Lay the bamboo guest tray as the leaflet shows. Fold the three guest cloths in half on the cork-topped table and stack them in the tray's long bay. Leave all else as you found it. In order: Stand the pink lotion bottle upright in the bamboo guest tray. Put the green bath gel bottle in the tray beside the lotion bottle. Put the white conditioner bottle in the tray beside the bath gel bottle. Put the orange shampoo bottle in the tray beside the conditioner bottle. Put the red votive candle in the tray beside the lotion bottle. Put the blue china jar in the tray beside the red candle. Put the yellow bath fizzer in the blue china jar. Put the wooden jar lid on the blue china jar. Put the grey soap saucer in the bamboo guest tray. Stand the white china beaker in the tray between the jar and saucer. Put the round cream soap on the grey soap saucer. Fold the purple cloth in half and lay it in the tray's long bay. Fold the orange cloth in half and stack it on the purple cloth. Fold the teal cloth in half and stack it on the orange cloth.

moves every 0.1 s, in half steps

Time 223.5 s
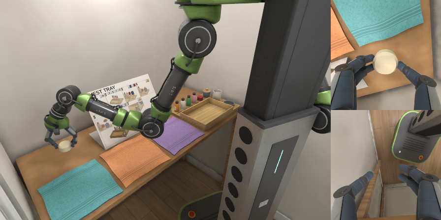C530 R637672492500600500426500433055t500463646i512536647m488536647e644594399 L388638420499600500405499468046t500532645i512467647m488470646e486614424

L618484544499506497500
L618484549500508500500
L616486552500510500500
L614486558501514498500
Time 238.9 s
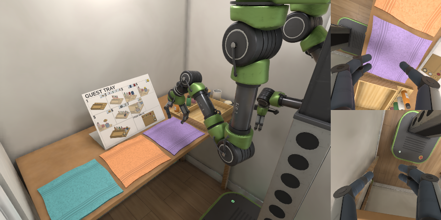C530 R639672502500600500456500410055t500463646i512536647m488536647e679594417 L512634465500600500414500552062t500540645i512461646m488461647e564623392

hold
R502500499t500499500i500501500m500501500 Li500501500m500501500
R492496496500498500500t500497500i500503500m500503500 L500502500
R483490490500494500500 L494504499
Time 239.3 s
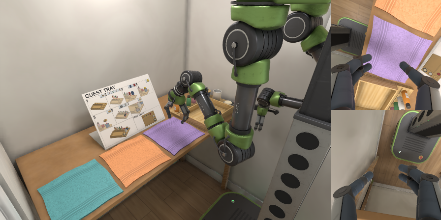C530 R639672501500600500456500410056t500463646i512536647m488536647e681594418 L513634465500600500415500552061t500540645i512461646m488461647e564623392

R472484486500492500500 L492508499
R464482482500490500500 L490508500
R455478476500488500500 L490510500
R447474472500484500500 L490510500
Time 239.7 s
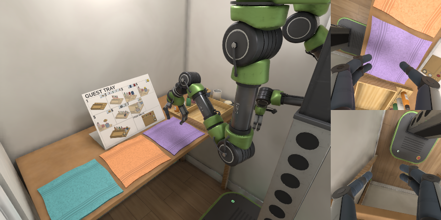C530 R634669499500600500461500408060t500461646i512538647m488538647e696595434 L511636465501600500414500552061t500540645i512461647m488461647e564623392

R438470467500482500500 L488510501
R430466463500480500500 L487512500
R422462459500476500500 L484514499
R415458454500474500500 L483516498
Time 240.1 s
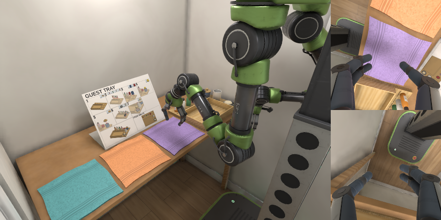C530 R625665494500600501468501405060t500461646i512538647m488538647e703598458 L509638465501600500415501552061t500540645i512461647m488461647e564623392

R502502503500502500500 L506496505
R502500503
hold
hold
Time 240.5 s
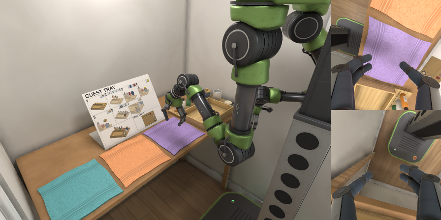C530 R625665494500600501468501405060t500461646i512538647m488538647e703598459 L509637465500600500415500552061t500540645i512461647m488461647e564623392

hold
R498494507 L500500503
R494488512 L497502502
R488480517497498500500 L496504501
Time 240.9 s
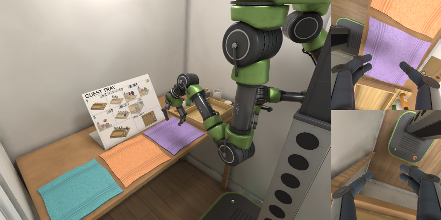C530 R625664495500600501468501405060t500461646i512538647m488538647e702598458 L509637465500600500414500552061t500540645i512461647m488461647e564623392

R480474517 L494506499
R474468519 L492508496
R470464523499496498500 L490508497
R463460530500494500500 L490508500
